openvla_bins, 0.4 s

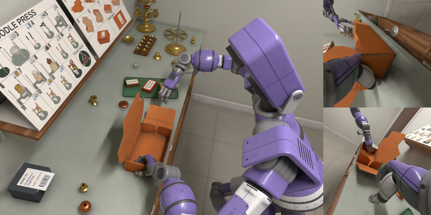R 37 -49 1363, -21 82 54, -53 37 -76, 57, tips 15 11 125, 21 82 126, 4 83 125, -13 83 122. L -103 276 1112, -77 43 47, -13 61 -78, 8, tips 14 -37 123, 21 -60 125, 5 -60 124, -13 -60 122. Base. Camera 1000, 8 -71 -69

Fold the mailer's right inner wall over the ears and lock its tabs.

113 143 149 134 127 121 151 128 128 128 128 128 128 128 128 128 128 128 128 128 128 128 128 128 128 0 128 128 128 128 128 128 128 128 128 128 128 128 128 128 128
